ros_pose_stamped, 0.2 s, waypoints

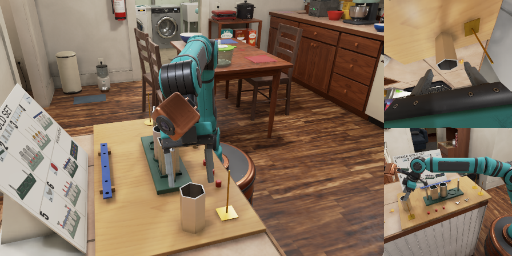R 1000 -99 134, 55 10 -83, -17 99 0, 75. Base. Camera 1549 -106 537, -89 1 -45, 2 100 -1
pose: {position: {x: 1.0005, y: -0.0994, z: 0.1341}, orientation: {x: -0.081, y: 0.953, z: 0.025, w: 0.290}}
gripper: {position: 0.0753}
base: {forward: 0.0000, left: 0.0000, turn_left: 0.000}

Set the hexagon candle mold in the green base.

pose: {position: {x: 1.0078, y: -0.0982, z: 0.1143}, orientation: {x: -0.085, y: 0.953, z: 0.027, w: 0.290}}
base: {forward: 0.0002, left: 0.0000, turn_left: 0.000}
